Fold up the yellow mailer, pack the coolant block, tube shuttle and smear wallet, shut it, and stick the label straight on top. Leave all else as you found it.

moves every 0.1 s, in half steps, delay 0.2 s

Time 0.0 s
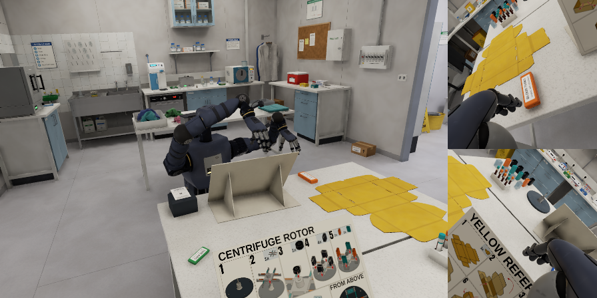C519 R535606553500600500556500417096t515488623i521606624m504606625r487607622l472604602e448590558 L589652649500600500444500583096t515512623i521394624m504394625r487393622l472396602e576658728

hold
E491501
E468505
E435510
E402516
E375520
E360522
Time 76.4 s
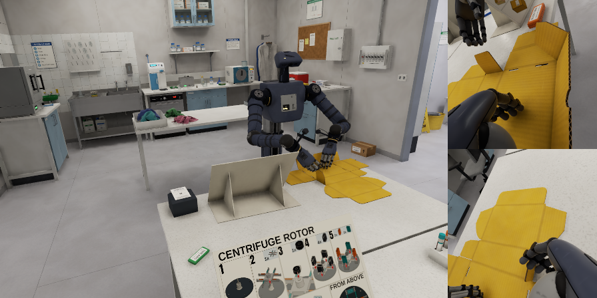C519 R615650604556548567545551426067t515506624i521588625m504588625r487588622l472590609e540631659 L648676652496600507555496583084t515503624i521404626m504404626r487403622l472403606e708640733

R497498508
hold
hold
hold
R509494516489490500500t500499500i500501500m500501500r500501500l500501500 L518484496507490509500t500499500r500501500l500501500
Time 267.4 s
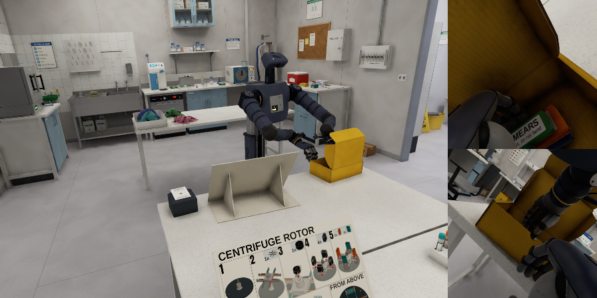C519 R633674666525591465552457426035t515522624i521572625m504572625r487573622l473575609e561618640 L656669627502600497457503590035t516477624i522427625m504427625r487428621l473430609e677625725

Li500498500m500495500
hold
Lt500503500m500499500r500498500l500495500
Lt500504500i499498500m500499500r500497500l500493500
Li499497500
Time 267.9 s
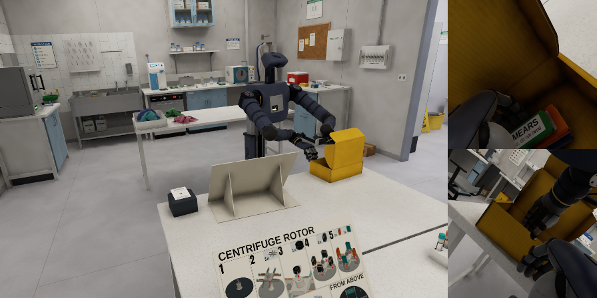C519 R633674666525591465552458426035t515522624i521572625m504572625r487573622l473575609e561618640 L656669627502600497457503590042t515480624i522424625m504422625r487424621l473426609e677625725

Lt500503500
hold
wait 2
L500496500
L500484500
L499470502
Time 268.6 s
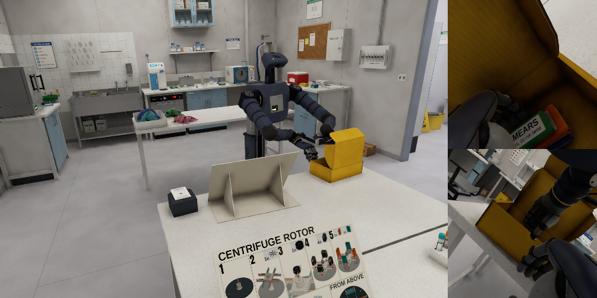C519 R633674666525591465552458426035t515522624i521572625m504572625r487573622l473575609e561618640 L656669627502600497457503590048t515485624i521422625m504422625r487421621l473419609e677625725

L495448511
L492436519e520474499
L494454515
hold
hold
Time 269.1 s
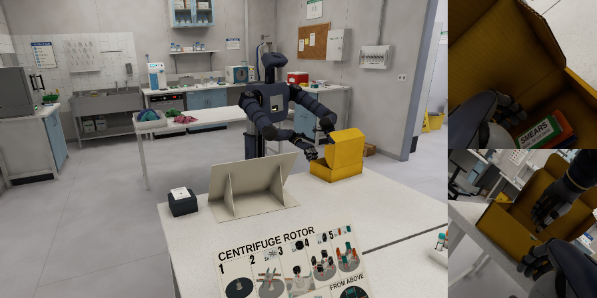C519 R633674666525591465552458426035t515522624i521572625m504572625r487573622l473575609e561618640 L655658629502600497457504590048t515485624i521422625m504421625r487421621l473419609e679622725

hold
hold
hold
L500498500
L498498499
hold
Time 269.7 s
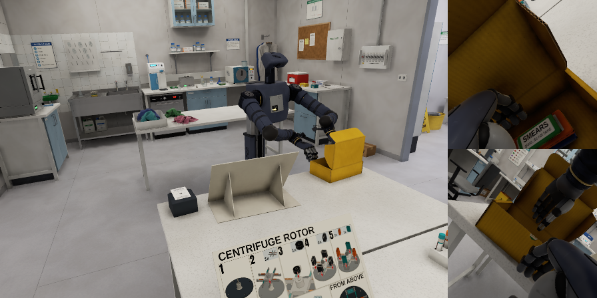C519 R633674666525591465552458426035t515522624i521572625m504572625r487573622l473575609e561618640 L655657630502600497457503590048t515485624i521422625m504421625r487421621l473419609e680621725

hold
L500500500
hold
Re489514505
Re470538511
Re458556519
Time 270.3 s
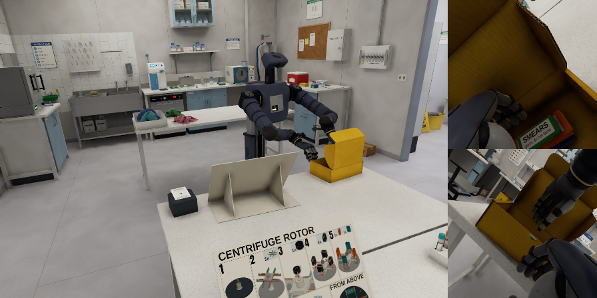C519 R633674666525590465552457426035t515522624i521572625m504572625r487573622l473575609e561618640 L655657629502600497457503590048t515485624i521422625m504421625r487421621l473419609e680621725

Re455562527
Re454560532
Re456558535
Re460556540
Re463552543
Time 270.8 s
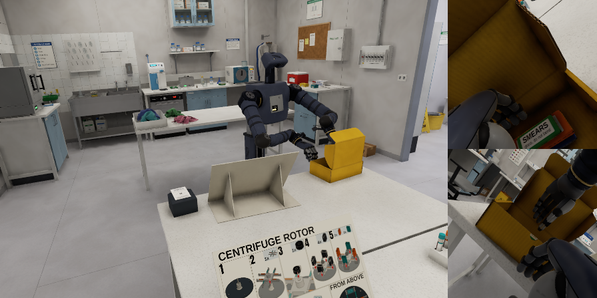C519 R633674666524591466552458426035t515522624i521572625m504572625r487573622l473575609e548635647 L655657629501600497457503590048t515485624i521422625m504421625r487421621l473419609e680621725

Re477534530
hold
hold
R500500500500500500500
R500500500
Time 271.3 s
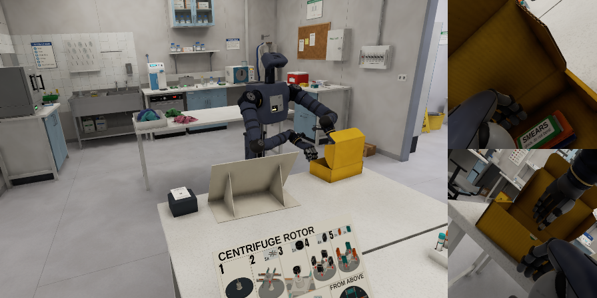C519 R633674666524591465552458426035t515522624i521572625m504572625r487573622l473575609e543642653 L655657629501600497457503590048t515485624i521422625m504421625r487421621l473419609e680621725

R500498500 L499494502501500503500
R500490500 L490460515505498511500
R500480500 L484424527506496519500l500499500
R500468500 L480404532507494522500
R497460493503500499500t500501500m500499500r500499500l500499500 L480402532505494521500
R490454469515500493500i500499500 L480404530505496518500e513464492
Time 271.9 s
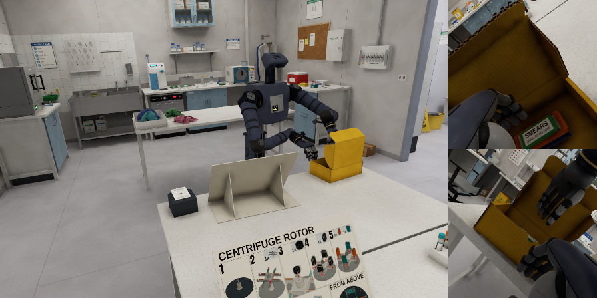C519 R633670666525591465552458426035t515522624i521572625m504572625r487573622l473575609e543641652 L651644634490600500455495589048t515485624i521422625m504421625r487421621l473418609e682617724

R481452443525502488500i501500500r500498500l500498500 L483406525505496518500t500501500i500499500m500499500r500499500
R475454427532500485500t500505499i500498500m500499500 L489404512507496522500
R474458424535500485500t500502500i500498500m500498500r500498500l500498500e418450461 L496402495508498527500i500499500l500499500
R473462423535500485500t500505499e417446465 L507402476513498526500e493428464
R474468424532500485500t500500501i500498500m500498500l500498500e418446475 L516408460520496524500t500501500i500499500m500499500r501499500e493394457
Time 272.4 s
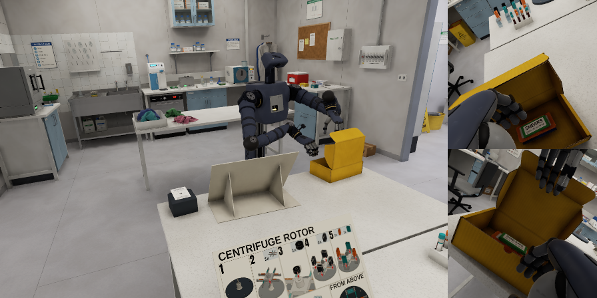C519 R630660654532593483549468419030t515525624i521571625m504571625r487570622l473573609e533635646 L647621639473596503453484587050t515486624i521421625m504421625r487420621l473418609e684610722

R476478425531500487500t500503500i500498500r500499500l500499500 L521416449525494517500e483370454
R476486425531498487500t500499500i500498500m500498500r500498500l500498500 L520428446525496513500r500499500
R478498422531498487500l500499500 L515456464515496506500
R479508418532498485500t500499500i500499500m500498500l500498500e467480502 L506484485e490460493
R481516414533498487500t500504500i500499500r500499500l500499500e462468498 L506498499501498498500
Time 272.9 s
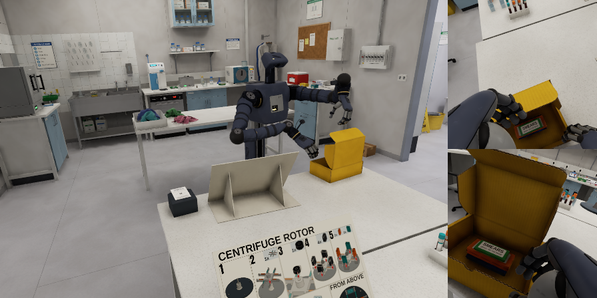C519 R623653633544589513547490412026t515527624i521567625m504568625r487568622l473570609e510619640 L651598628457588521455459580052t515486624i521420625m504420625r487419621l473417609e677581708

R482520417533498487500t500501500i500498500r500499500l500498500e473462494
R480520416532500485500t500504499m500498499r500499500l500499500
R480526420533500484500t499500500i500498500m500498500r500498500l500498500
R478524422533500484500t500503500m500499500l500499500
R478524429532500485500t501508498i500496499m500498499
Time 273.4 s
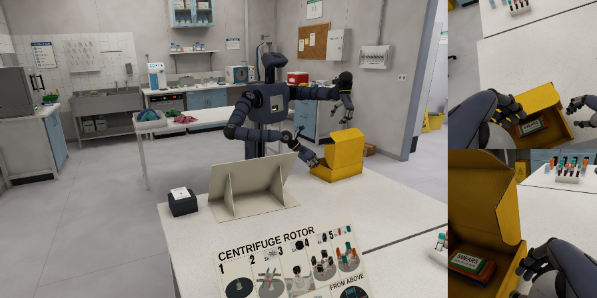C519 R619658614553576537548509413021t515530624i521565625m504565625r487567622l473568609e504613639 L651598628457588521455459579052t515486624i521420625m504420625r487419621l473417609e678578709

R487512455520500489500t500499500i501500500m500500501
R497504486i500501501m500500501
Ri500502501 L499500502
Rt500498501 L499500502
hold
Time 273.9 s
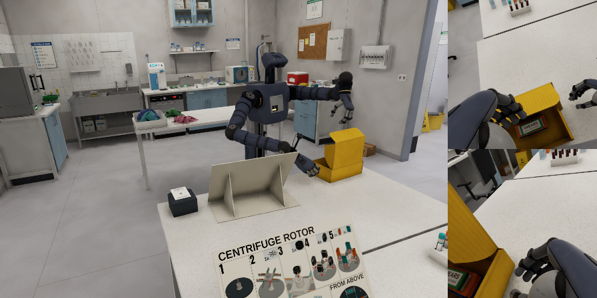C519 R616661602560563550549520415020t515530624i521565626m504564626r488565622l473567609e506614638 L651598628457588521454459579052t515486624i521420625m504420625r487419621l473417609e678578709

hold
hold
R501500503
hold
hold
hold
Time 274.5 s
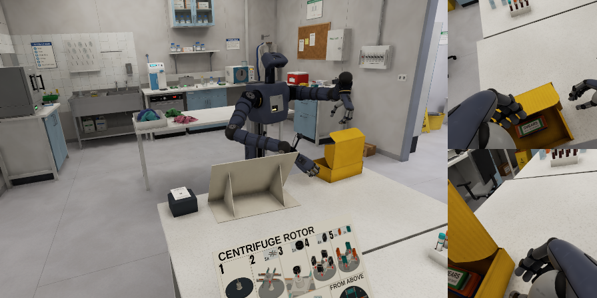C519 R616661602560563549549520415020t515529625i521565626m504564626r488565622l473567609e506614638 L651598628457588521454459579052t515486624i521420625m504420625r487419621l473417609e678578709

B503500500
B514500500
B530500500
R505504493502500501500 B543500500
B549500500
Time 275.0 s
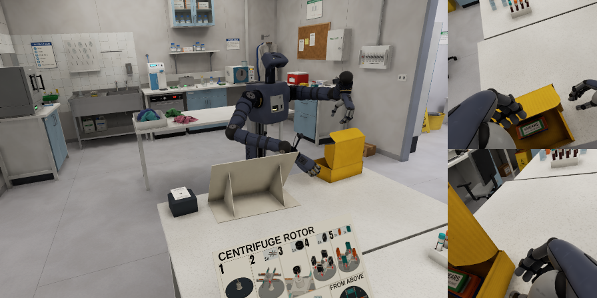C519 R618660600560563549549520415020t515529625i521565626m504564626r488565622l473567609e507614637 L652597626457588520454460579052t515487624i521420625m504420625r487419621l473417609e679578707

B547500500
B537500500
B522500500
hold
hold
